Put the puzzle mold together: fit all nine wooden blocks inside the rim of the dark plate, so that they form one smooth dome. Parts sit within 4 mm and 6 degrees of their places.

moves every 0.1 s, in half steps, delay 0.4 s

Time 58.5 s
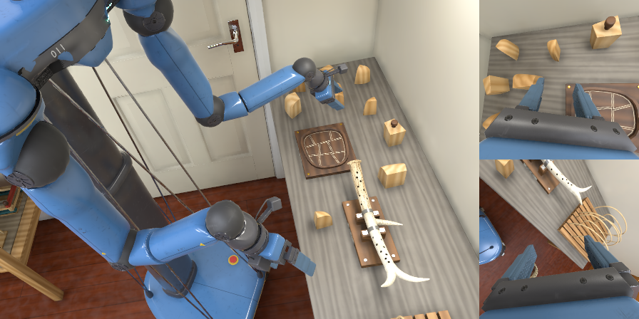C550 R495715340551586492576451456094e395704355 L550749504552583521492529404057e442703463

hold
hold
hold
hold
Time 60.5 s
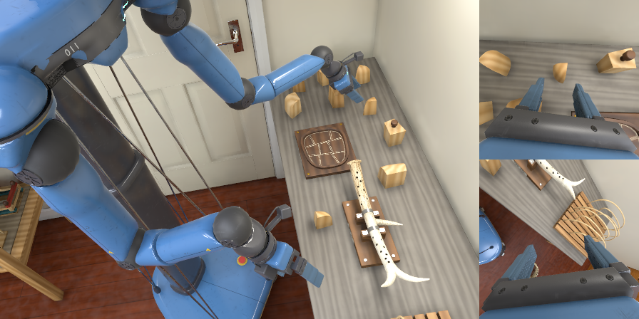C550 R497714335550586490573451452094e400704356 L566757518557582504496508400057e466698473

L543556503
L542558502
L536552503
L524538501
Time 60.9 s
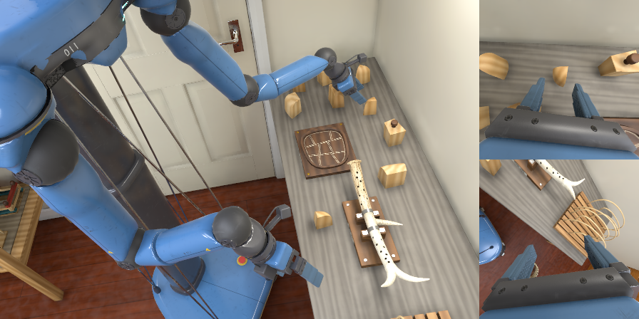C550 R497714335550586490573451452094e400704356 L571762519557582504496508400050e471695476

L516522500
L506510499
hold
hold
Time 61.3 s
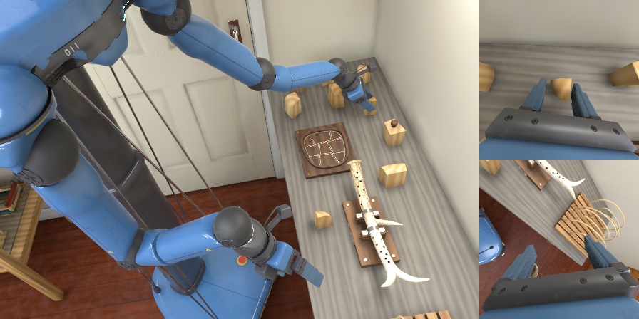C550 R498714335550586490573451452094e400704356 L579773519557582504496508400050e482689481

hold
hold
hold
L500500500499500502493
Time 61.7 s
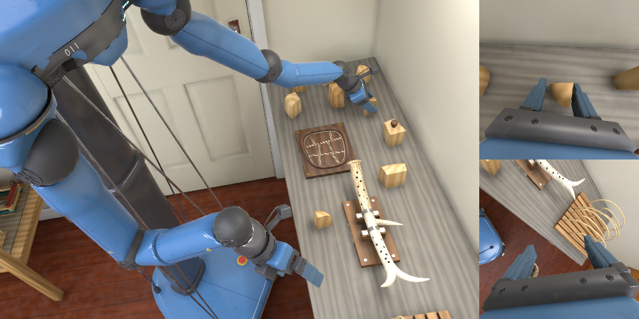C550 R498714335550586490573451452094e400704356 L580775519557582504496508400050e488684483

hold
hold
hold
L500500500500500500493
hold
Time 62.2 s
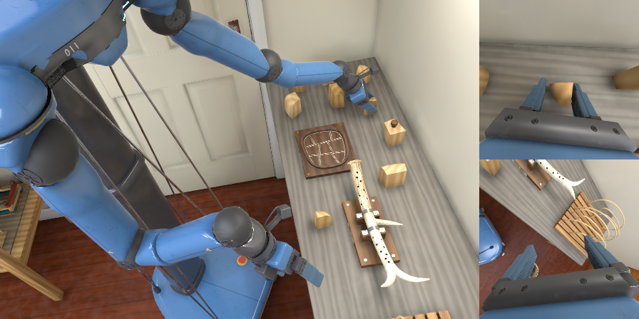C550 R498714335550586490573451452094e400704356 L580775519556583504496507400050e488684484

L500498500501500498493
hold
L500500500500500500493
hold
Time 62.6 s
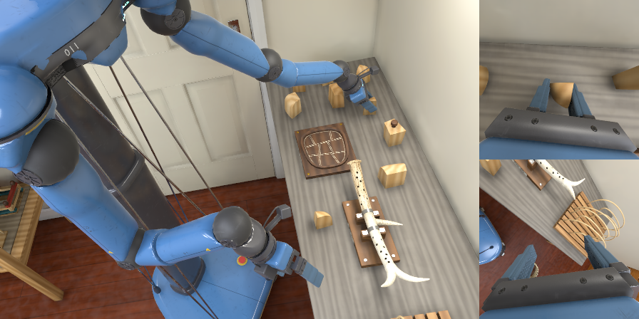C550 R498714335550586490573451452094e400704356 L580775519556583504496507400037e488684484

L500492500
L500478500
L495462496504506501500
L487442490515516504500
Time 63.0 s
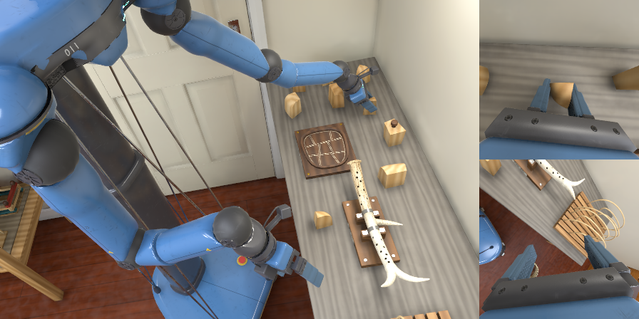C550 R498714335550586490573451452094e400704356 L580775519556582504496507400035e488684484

L469442481527532508500
L451458469538548513500
L437478458544564515500
L426490449542574518500
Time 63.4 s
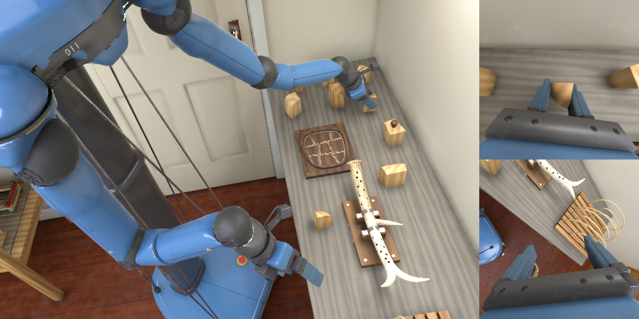C550 R498714336550586490573451452094e400704356 L579769519556583504493510401035e484688481

L423496446531578519500
L425500446515578522500
L434502448498574522500
L442500451483566522500
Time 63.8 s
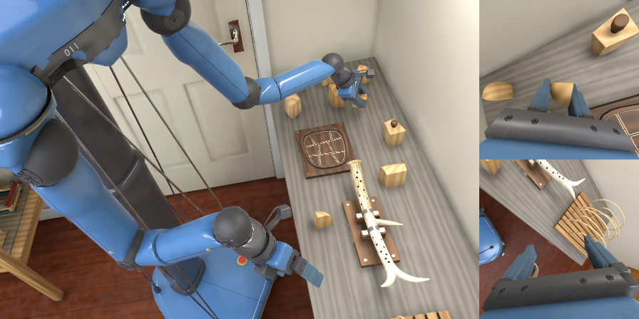C550 R498714335550586490573451452094e400704356 L568761511550586508453535419035e470697472

L448500456471558520500
L454500461465554518500
L460502466462548516500
L467504471462538513500
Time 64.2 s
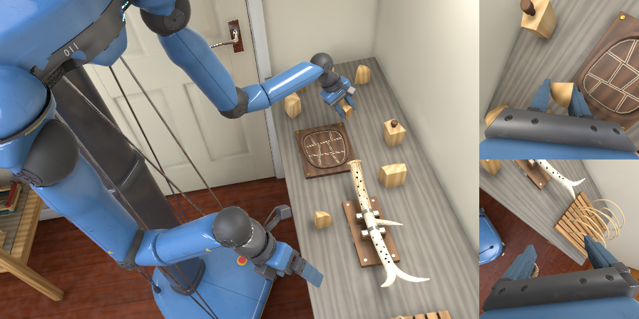C550 R497714335550586490573451452094e400704356 L550760498533593486410527465035e461700468

L476506479470528509500
L486508489479516507500
L492508494488508503500
hold
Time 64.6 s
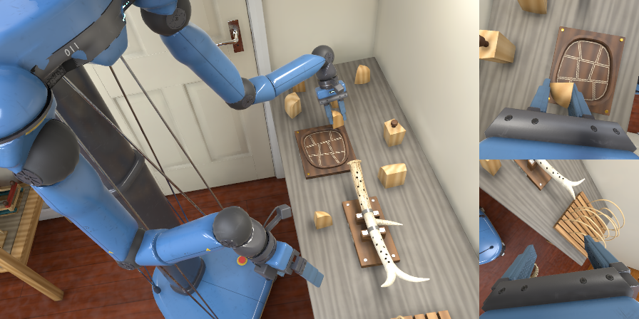C550 R498714335550586490573451452094e400704356 L541761490512587453401510494035e468697475

hold
hold
hold
L507512498500496500500
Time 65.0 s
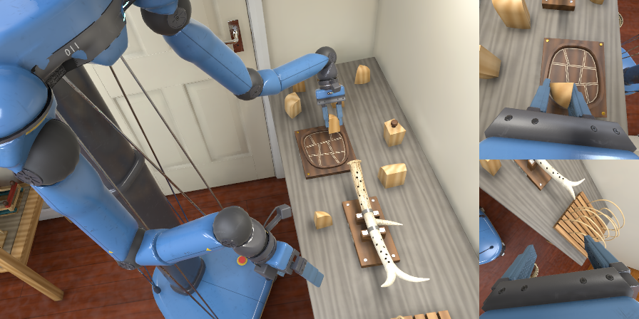C550 R498714336550586490573451452094e400704356 L539763488505582443400507501035e472694478

L512526494500490497500
L508534496
L501536498
L503522502
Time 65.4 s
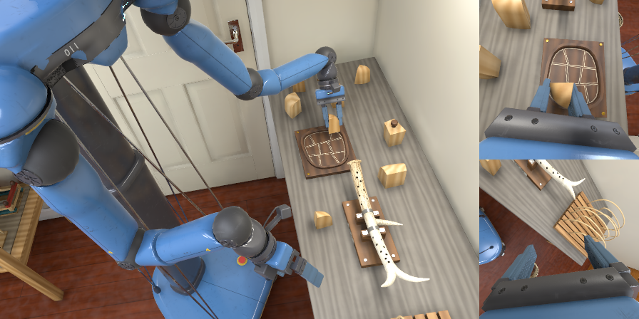C550 R497714335550586490573451452094e400704356 L540763488506582443400507501035e472694478

L502510504
L502504504
L500504503
hold
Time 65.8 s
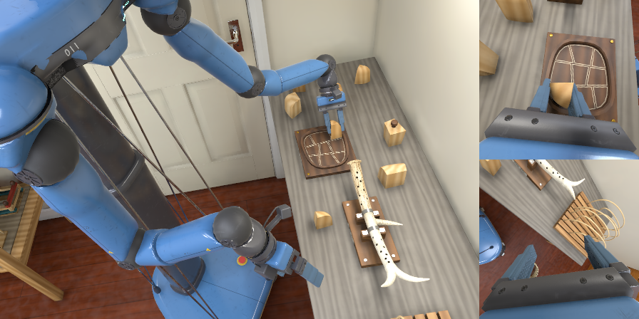C550 R498714335550586490573451452094e400704356 L541771488509582443400508497035e474693480

L500506500
hold
hold
L500504500500500500531
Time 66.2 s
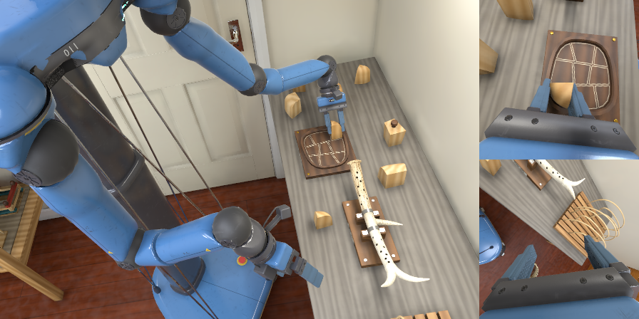C550 R497714335551586490573451452094e400704356 L542771488509582443400508497035e475692481

hold
hold
hold
hold
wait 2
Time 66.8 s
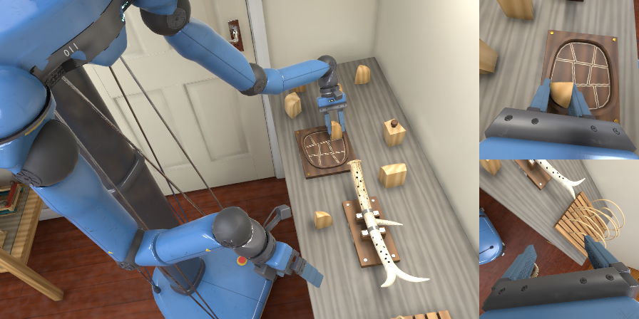C550 R497714335550586490573451452094e400704356 L542771488508582443400508496035e476692481

hold
L499498502
L498488509
L498474519
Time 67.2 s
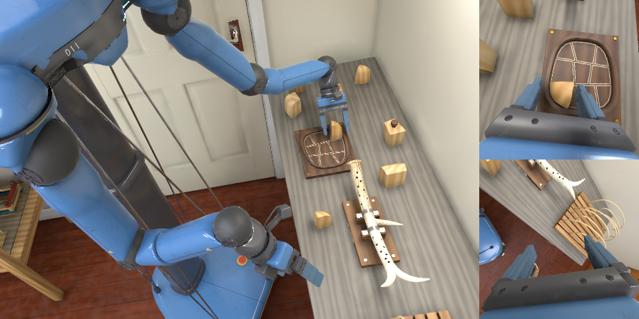C550 R498714336550586490573451452094e400704356 L542772488509582443400508497066e475692481

L495454532
L492438542
L494442543508500496500
L495456539519500492500
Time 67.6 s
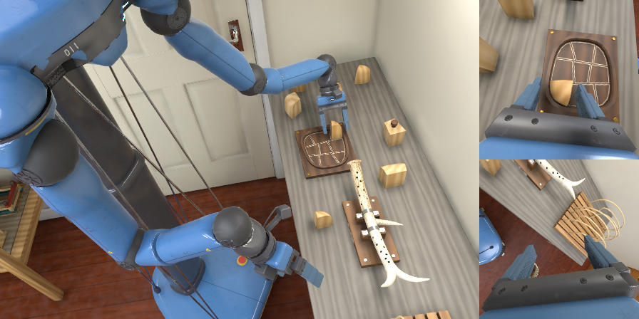C550 R498714335550586490573451452094e400704356 L541769490509582444400508496066e475692481

L492474539535500484500
L491488544550498478500
L486496550558500475500
L483498558561502474500
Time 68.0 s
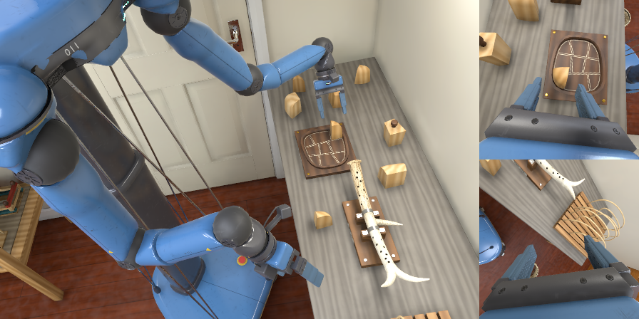C550 R498714336550586490573451452094e400704356 L540758499511584448401511497066e472693482

L478498567564502477500
L472498577566504478500
L461498594562510486500
L452498610557514496500
